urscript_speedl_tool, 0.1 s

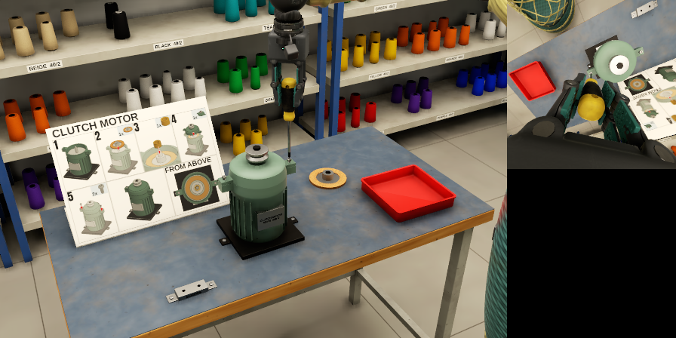R 64 518 1182, 0 100 0, -96 0 27, 31. Base. Camera 882, -2 52 86, 100 3 0

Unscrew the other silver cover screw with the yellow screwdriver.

speedl(in_tool([-0.002, 0.005, 0.003, 0.05, 0.06, 1.34]), a=5)
rq_move(255)
set_base([0.000, 0.000, 0.00])
